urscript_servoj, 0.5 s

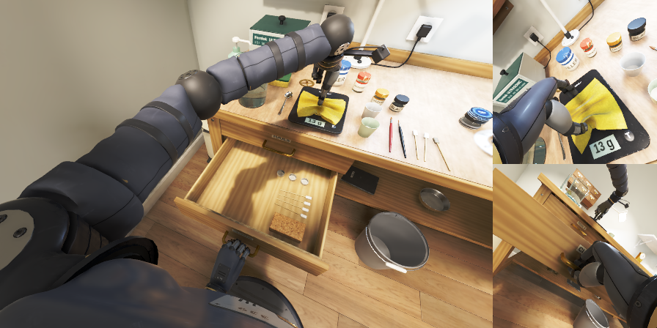R joints -1 -3 -92 80 -82 -91 96, 264 136 21, 71 0 -71, 71 1 71, 0, tips 15 47 122, 21 52 126, 4 46 123, -12 47 120, -28 57 110. L joints 84 9 -70 60 48 -77 46, 724 33 318, 2 0 -100, -100 2 -2, 66, tips 15 -6 124, 23 -87 125, 7 -88 125, -10 -41 66, -22 -39 59. Torso joints 581. Camera 119 31 672, 56 25 -79, 41 -91 0
servoj([-0.0090, -0.0608, -1.6137, 1.3940, -1.4362, -1.5916, 1.6836]) # right
rq_move(255) # right
set_thumb([0.015, 0.047, 0.122]) # right
set_index([0.021, 0.052, 0.126]) # right
set_middle([0.004, 0.046, 0.123]) # right
set_ring([-0.012, 0.047, 0.120]) # right
set_little([-0.028, 0.057, 0.110]) # right
servoj([1.4744, 0.1656, -1.2196, 1.0426, 0.8410, -1.3412, 0.8103]) # left
rq_move(79) # left
set_thumb([0.015, -0.006, 0.124]) # left
set_index([0.023, -0.087, 0.125]) # left
set_middle([0.007, -0.088, 0.125]) # left
set_ring([-0.010, -0.041, 0.066]) # left
set_little([-0.022, -0.039, 0.059]) # left
set_torso([0.581])

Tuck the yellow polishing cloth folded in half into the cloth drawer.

servoj([-0.0103, -0.0620, -1.6138, 1.3928, -1.4378, -1.5944, 1.6845]) # right
set_thumb([0.019, 0.067, 0.111]) # right
set_index([0.019, 0.031, 0.117]) # right
set_middle([0.005, 0.041, 0.121]) # right
set_little([-0.027, 0.055, 0.109]) # right
servoj([1.4568, 0.1551, -1.2239, 1.0125, 0.8285, -1.3107, 0.8019]) # left
set_ring([-0.010, -0.041, 0.065]) # left
set_little([-0.022, -0.039, 0.060]) # left
